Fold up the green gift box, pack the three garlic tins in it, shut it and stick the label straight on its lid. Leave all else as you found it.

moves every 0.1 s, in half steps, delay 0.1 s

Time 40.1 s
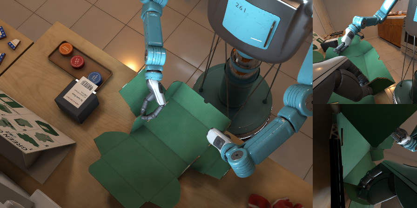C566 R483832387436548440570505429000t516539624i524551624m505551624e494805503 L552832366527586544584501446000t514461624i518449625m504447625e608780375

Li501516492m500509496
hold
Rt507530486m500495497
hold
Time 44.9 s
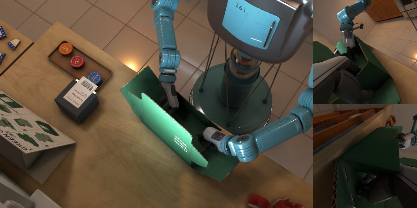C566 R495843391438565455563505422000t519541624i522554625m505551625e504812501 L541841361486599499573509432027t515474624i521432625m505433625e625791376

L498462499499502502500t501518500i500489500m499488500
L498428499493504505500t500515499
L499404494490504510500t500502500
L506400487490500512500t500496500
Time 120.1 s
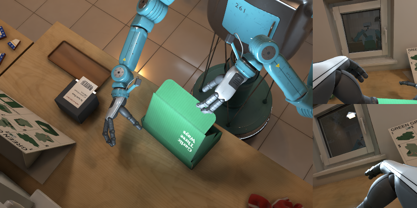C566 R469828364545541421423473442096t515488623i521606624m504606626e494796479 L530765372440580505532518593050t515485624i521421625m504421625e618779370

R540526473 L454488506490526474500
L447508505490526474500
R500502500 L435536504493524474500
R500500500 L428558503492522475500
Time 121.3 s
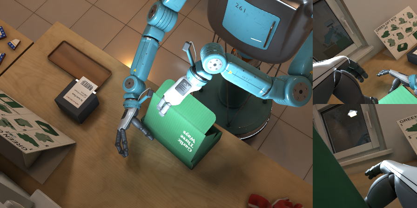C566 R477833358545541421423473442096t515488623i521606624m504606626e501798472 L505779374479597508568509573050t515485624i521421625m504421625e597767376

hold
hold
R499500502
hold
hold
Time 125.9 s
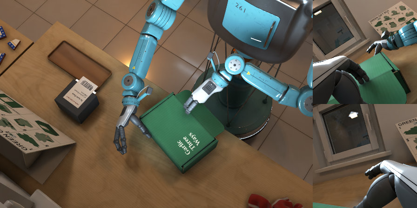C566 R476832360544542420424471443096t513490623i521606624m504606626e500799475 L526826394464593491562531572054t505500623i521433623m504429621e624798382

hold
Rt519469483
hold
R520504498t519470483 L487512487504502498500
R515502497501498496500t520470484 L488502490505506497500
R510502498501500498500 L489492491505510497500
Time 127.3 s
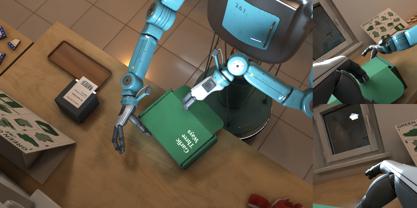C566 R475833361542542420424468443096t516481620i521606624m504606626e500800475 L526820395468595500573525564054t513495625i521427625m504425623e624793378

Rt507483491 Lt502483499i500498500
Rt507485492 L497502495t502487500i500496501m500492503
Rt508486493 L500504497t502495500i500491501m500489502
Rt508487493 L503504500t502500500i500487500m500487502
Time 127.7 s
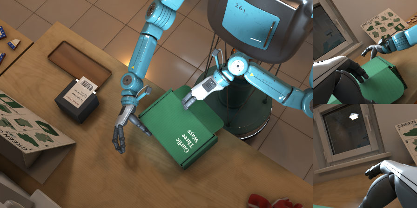C566 R475832361543542420424469443096t514480620i521606624m504606626e500800475 L526820396467595499573525564057t513495624i521421626m504424623e625794378

Rt508489494 L504504501t502501500m500486502
Rt504497499 L505502504m500488502
Rt498508504 L508502506m500497501
Rt496512506 L509500508500498500500
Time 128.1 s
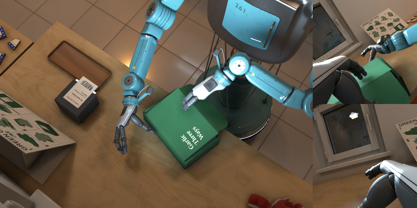C566 R476832361544542420424470442096t520476618i521606624m504606626e500800475 L528821397467594499573526564070t515496624i521411625m504410626e626794378

R499498502t495511505 L509502508
R497494503501504498500t497508503 L509502508e504498498
R499492507501508498500t498505502 L508500506501500498500
R498490509501508498500 L499496502509502489500
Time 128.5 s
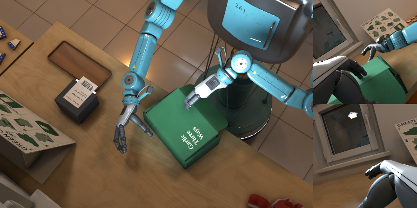C566 R476831361542542419422471445096t516486623i521606624m504606626e499800478 L529821398467595499572525565071t515496624i521411625m504410626e626794378

R497488510501508498500 L487490497516506480500m500501499
R498488509500508497500 L478488492518506478500
R500490510498508499500 L476490491514504483500
R500488510498508499500 L476492491510504488500
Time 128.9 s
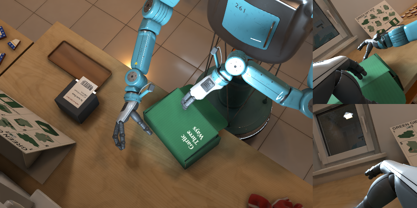C566 R476829363538542417418472449096t515487623i521606624m504606626e497801482 L526819397481598511577508564070t515496624i521411625m504411625e620790376

R497488510501508498500 L479494491506502492500
R498494506 L485496493
hold
hold
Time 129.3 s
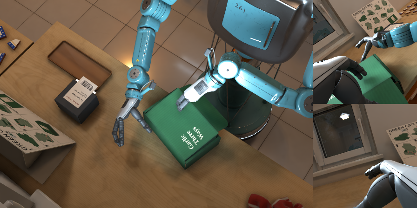C566 R475827364535542416416473452096t515487623i521606624m504606626e495801485 L523818396484598514577503563070t515496624i521411625m504411625e616788376

hold
R506500505500502500500 L507506504495502506500
R511500512500504500500 L512512507490502512500
R516500515500506500500 L515514510489500517500
R511498515498506499500 L514514509488500518500
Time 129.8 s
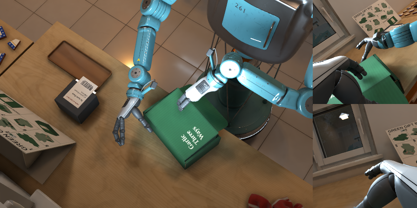C566 R477827366533542415416473454096t515487623i521606624m504606626e496803487 L525820397479597510577511562070t515496624i521411625m504411625e621791377

R508500509 L507516504484498523500e532522508
L503518497480494525500
L498518496480494528500m500500501
L497518495480494528500
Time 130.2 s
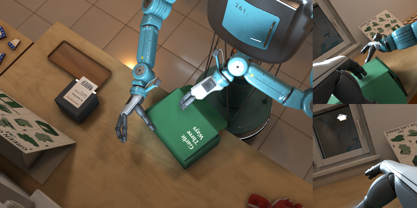C566 R478827367532541415414473456096t515488623i521606624m504606626e496804489 L526823397463593497572531562071t515496624i521411625m504410625e627797380

L492512491483494524500
L486504489485494519500
L483490489t499498500
L483480489
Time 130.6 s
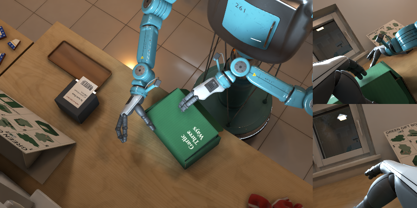C566 R478827367532541415414473455096t515489624i521606624m504606626e496804489 L523824395449585485564549560073t515499624i521411625m504410626e629801383

Rt500497499 L486474489501500498500t500495501e484480485
L488472490504502495500e483476483
L488472490504502495500t500494501e483480486
Rt501496499 L488472490504500495500t500494500e483484489
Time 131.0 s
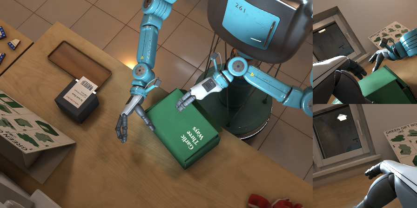C566 R478827367532541415414473455096t515490624i521606624m504606626e497804489 L521819393450586486565547560072t515498625i521411625m504410626e626797381

L486472489503500497500e483484489
Rt500495498 L485476490e482484490
L482488488e484488494
Rt500496499 L480498486501500498500t500499500
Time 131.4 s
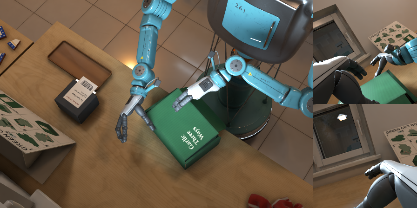C566 R478827367532541415415474455096t516488623i521606624m504606626e496804489 L518814391452587488566545560068t515493624i521411625m504410626e623795379

R499500502 L486500489t500502500
Lt500503500
Rt499500500
Rt499501500
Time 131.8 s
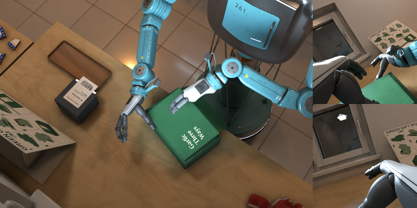C566 R478827368532541415415474455096t516485622i521606624m504606626e496804489 L515814389453587488566544561069t515495624i521411625m504410626e621793379

hold
Rt500502501 L515500510499500502500t500506500i500495500m500495500
L541496529497500503500t500511500i500489500m500489500
L564498542495500506500t500514499i500489500m500486499
L574508542489498514500e561530514
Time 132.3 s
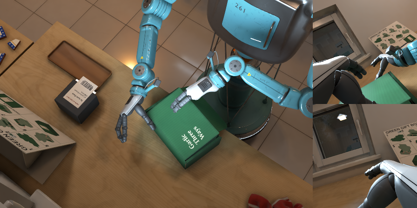C566 R478827368532541415415474455096t515487623i521606624m504606626e496804489 L521813393451586487565546560086t515503625i521402625m504402626e626796380

L570522537485496521500i500496499e566536523
L556532533484494523500e563540534
L535540526485494521500e546536535
L513544516488496518500i500499500
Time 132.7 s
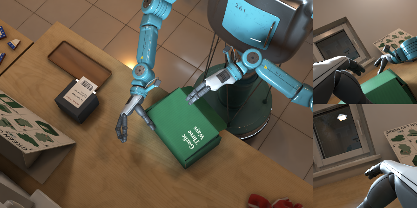C566 R478827368532541415415473455096t515488623i521606624m504606626e496804489 L534817400440577477556561556096t515511623i521397625m504396625e639804386

L496540505491498511500
L484530497495500506500
L481518492
L482506490
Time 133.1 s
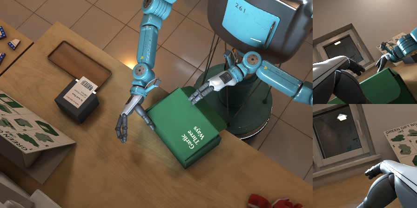C566 R478827368532541415414474455096t515488623i521606624m504606626e496804489 L532825401435570472550568553096t515511623i521396625m504395625e639807389

L488492490
L494482495
L497476497
L498474499
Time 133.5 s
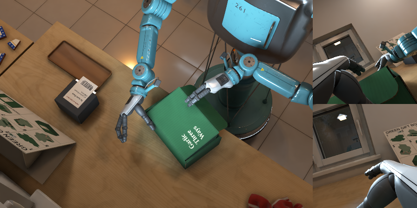C566 R478827368532541415414474455096t515488623i521606624m504606626e496804489 L530823399435570472550568553096t515511623i521396625m504395625e638806388

L498474499
L498474499
L498480499e492492491
hold
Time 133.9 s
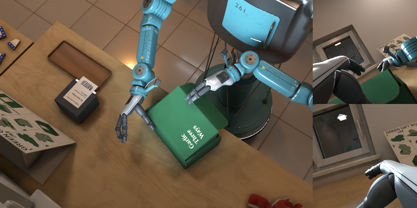C566 R478827368532541415414474455096t515488623i521606624m504606626e496804489 L530818399435570472550568553096t515511623i521396625m504395625e637805387

hold
hold
L495490496
L491480492
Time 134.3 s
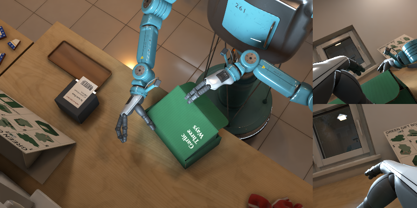C566 R478827368532541415415474455096t515488623i521606624m504606626e496804489 L530817399435570472550568553096t515511623i521396625m504395625e636805386

L483476489
L480482486501500498500
L479490485503500497500
L477498484
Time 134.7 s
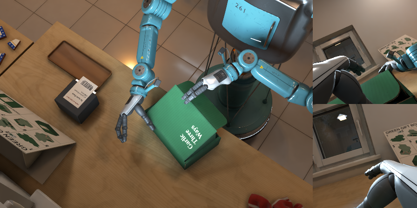C566 R478827368532541415414473456096t515489623i521606624m504606626e496804489 L526812396435571473551567554096t515512623i521396625m504395625e633803385

L476504483501500498500t501498501
L477508484501500498500t501497501
L486506489501500498500
Rt501498499 Lt500496501
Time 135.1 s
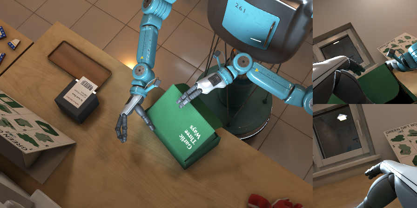C566 R478827368532541415415473455096t515489623i521606624m504606626e496804489 L522814393437573474552565555096t516512623i521396625m504395625e630802384

Lt500496501
Rt501496499
Lt500496501
Rt500495499
L500496500e497494495
L506482505501500496500e493488489
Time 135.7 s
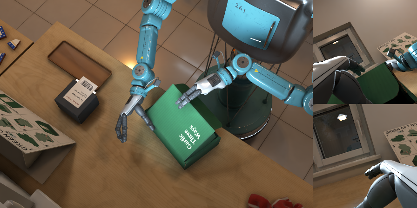C566 R478827368532541415415473455096t515489623i521606624m504606626e496804489 L522813393437573474552565555096t515510624i521396625m504395625e630802384

Rt501496498 L513466513505500491500e492484488
L514458514509502489500t500498500e489482485
L511456512510502488500e484478482
R500500500t501497499 L512454507511504483500
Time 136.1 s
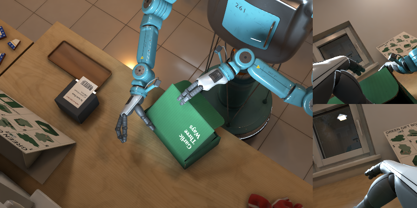C566 R478827368532541415415473455096t515487622i521606624m504606626e497804489 L524807395441578478556559557096t515509624i521396625m504395625e627798381

L509452502514506480500
L495460491515506479500t500498500
L478470482515506479500
Rt501499500 L463480475512504482500t500499500
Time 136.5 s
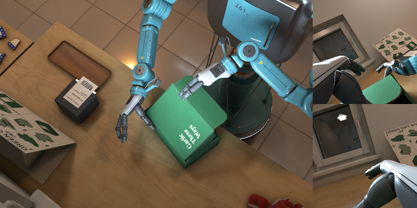C566 R478827367532541415415473455096t515486622i521606624m504606626e497804489 L525798395452587488566545560096t516507623i521396625m504395625e621790376

Rt501500500 L461488475511504486500t500499500
L474494484506502492500t500499500
hold
Rt500501500 Lt500499500
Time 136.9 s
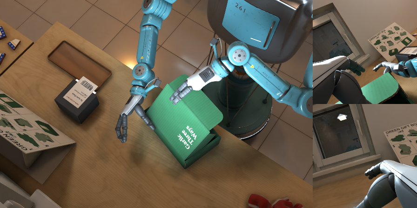C566 R478827367532541415415473455096t516487622i521606624m504606626e497804489 L519796391460591495571535561096t516507623i521396625m504395625e616787375

hold
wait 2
Rt500500501
hold
hold
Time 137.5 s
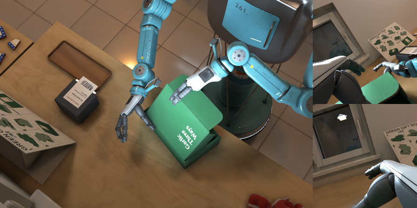C566 R478827367532541415415474455096t516488623i521606624m504606626e496804489 L519796391459591494571535561096t516507623i521396625m504395625e616787375

hold
hold
hold
Lt499499500
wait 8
Lt501500500
hold
hold
hold
hold
Lt499503501
Lt499504500
hold
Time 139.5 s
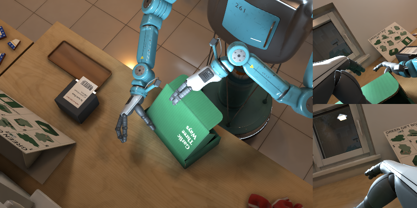C566 R478827367532541415414473455096t516488623i521606624m504606626e496804489 L519796391459591494571535561096t515509624i521396625m504395625e616787375

Rt499500500
hold
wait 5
L509500508503502497500
L519498515506502492500
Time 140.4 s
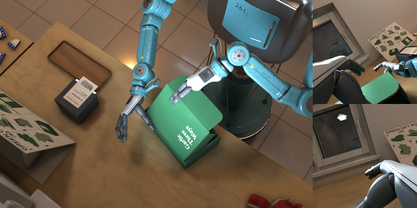C566 R478827367532541415415474455096t515488623i521606624m504606626e496804489 L519796391459591494571535561096t515510623i521396625m504395625e616787375

L515486513510504488500
L505472507510504485500e479466488
L494462501511504483500
L490460497511504483500
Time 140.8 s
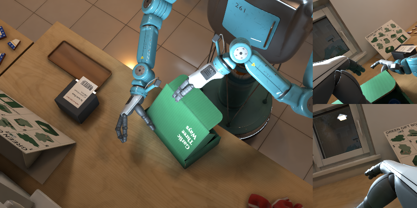C566 R478827367532541415414473455096t515488623i521606624m504606626e496804489 L522793394468595501575524561096t515510623i521396625m504395625e613781373

L494474498508504491500
L498490499503502497500
hold
hold
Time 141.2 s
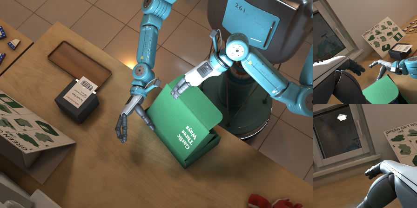C566 R478827367532541415414474455096t515488623i521606624m504606626e496804489 L521788394474596506578517561096t515510623i521396625m504395625e610778373

hold
hold
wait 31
L477504484504500495500
L456510469506502492500
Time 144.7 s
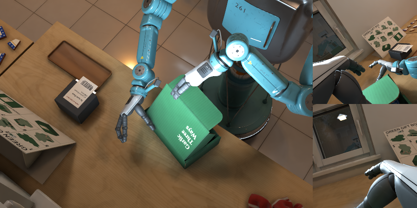C566 R478827368532541415415473455096t515488623i521606624m504606626e496804489 L519789393475597507578516561096t515510623i521396625m504395625e610778373

L456520472506502492500
L473528483504502495500
L495530496499500502500
L512532507495498506500
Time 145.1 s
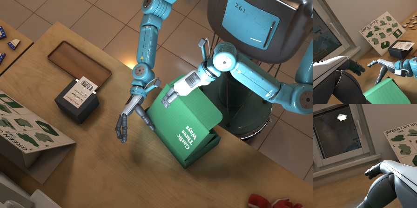C566 R478827367532541415414474455096t515488623i521606624m504606626e496804489 L513793389478597510579511560096t515510623i521396625m504395625e607778375

L521534512492496509500
L523536513490496512500
L523536513488496518500
L521538512484494523500
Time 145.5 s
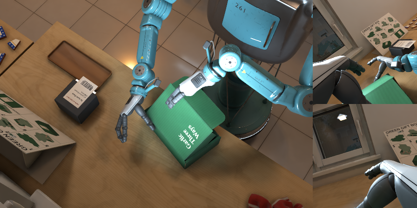C566 R478827368532541415415474455096t515488623i521606624m504606626e496804489 L517801391469595503576523561096t515511623i521396625m504395625e614786376

L516534508481494526500
L509528505481494526500t500499500e538538513
L503518503488496518500e524522509
L500508500t500498500
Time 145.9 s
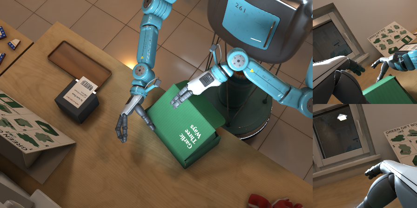C566 R478827368532541415415473455096t515488623i521606624m504606626e496804489 L519806392455589491568541560096t515511623i521396625m504395625e621792378

Rt501500500 Lt500497500
Lt500495501
Rt501499500
hold
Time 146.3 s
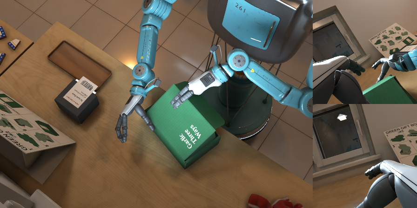C566 R478827368532541415415473455096t515489623i521606624m504606626e496804489 L519806392454588490568542560096t516509623i521396625m504395625e622793378

hold
Rt500498500
hold
hold
Rt500496499
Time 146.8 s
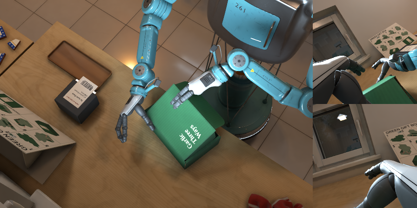C566 R478827367532541415414473456096t515490623i521606624m504606626e496804489 L519806392454588490568542560096t516509623i521396625m504395625e622793378

hold
Rt500496499
hold
hold
Rt500497499
hold
hold
Rt500496499
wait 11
Rt501496499
Rt501495498
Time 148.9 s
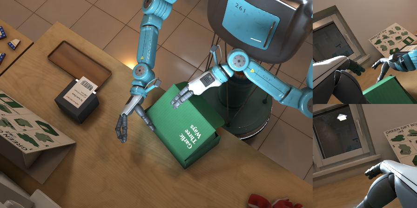C566 R478827367532541414414473456096t515488623i521606624m504606626e497804489 L519806392454588490568542560096t516508623i521396625m504395625e622793378

Lt499497500
hold
hold
hold
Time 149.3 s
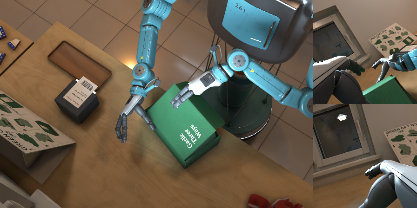C566 R478827367532541415414473455096t516487622i521606624m504606626e496804489 L519806392454588490568542560096t515507623i521396625m504395625e622793378

Rt501497499 L492504494492496509500
L485506487487494515500
R503502503 L480508484486494517500
Rt501498499 L478506482489496517500t500497501
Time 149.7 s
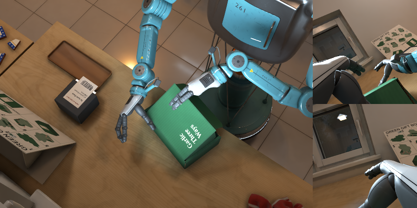C566 R478827368532541415414473456096t516488623i521606624m504606626e496804489 L517807390448584483562551559096t515509622i521396625m504395625e622796380

R504502501 L478506482489496517500
R504500501t501497499 L480508484489496514500
L486506489
R504502501t500497498 Lt501494501
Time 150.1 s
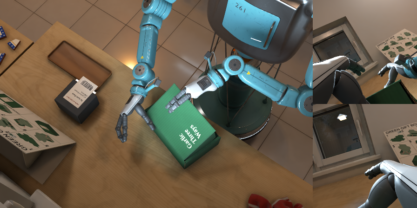C566 R478827368532541415415473455096t517489623i521606624m504606626e496804489 L513807387442578477557559557096t515511622i521396625m504395625e622798382

Rt501497498
Rt500496498
Rt497496498
Rt500496498 Lt501497501
hold
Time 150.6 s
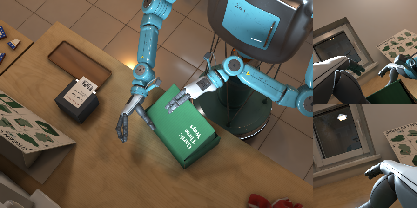C566 R478827368532541415414474456096t517491622i521606624m504606626e497804489 L513807387441578477557559557096t515509623i521396625m504395625e622798382

hold
Rt499496499
Rt497497499
Rt501497499
Rt502497499
R500500500t500497499
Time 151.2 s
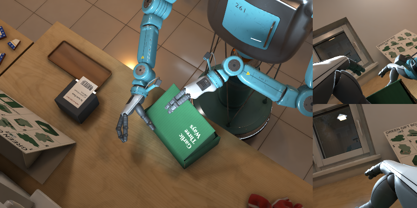C566 R478828368532541415414474456096t518491622i521606624m504606626e497804489 L513807387441578477557560557096t516510623i521396625m504395625e622798382

Rt497498499
Rt497497499 Lt500496501
Rt502497499
hold
Rt501497499
Rt502497499
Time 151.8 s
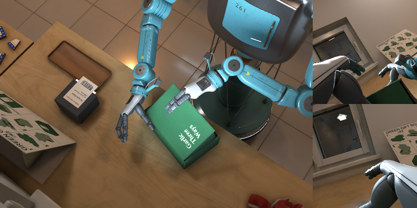C566 R478827368532541415414473455096t517493622i521606624m504606626e497804489 L513807387441578477557560557096t516510623i521396625m504395625e622798382

Rt501497499 Lt499496501
Rt500498500
Rt501498500
Rt500499500 Lt499495501
Rt502499500
Rt501498499
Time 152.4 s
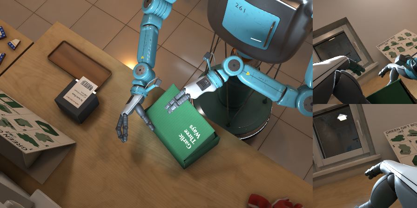C566 R478827368532541415415473455096t517493623i521606624m504606626e497804489 L513807387441578477556560557096t515510623i521396625m504395625e622798382

Rt500498499
Rt498497499
Rt502496499
Rt501497499 L498502499499500502500
Rt503497499
hold
Rt501496499
hold
Rt500496499
Rt500496499
Rt502496499
Rt501496499
Rt498496499
Rt502496499 L500506497
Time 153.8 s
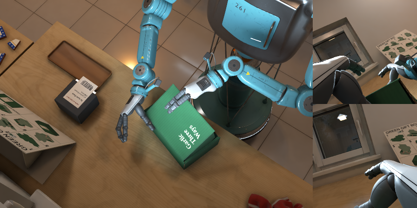C566 R478828368532541415415473455096t517493623i521606624m504606626e497804489 L513808387441577477556560557096t515509623i521396625m504395625e622798383

Rt502495498 L503514500t500497500
Rt501495498 L506524502500502500500
Rt500495498 L506526502
Rt497496499 L506526502t500498501e509504502
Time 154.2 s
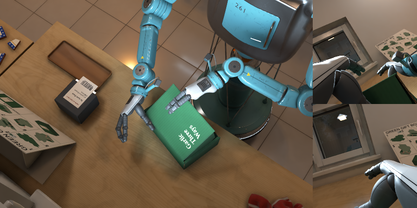C566 R478827368532541415414473455096t517492622i521606624m504606626e497804489 L514811388441578478557559557096t515507623i521396625m504395625e624800383

Rt502496499 L505524504500500500500
Rt501496499 L503520503501500498500
Rt503496499 L502512501
Rt502496499 Lt501498500
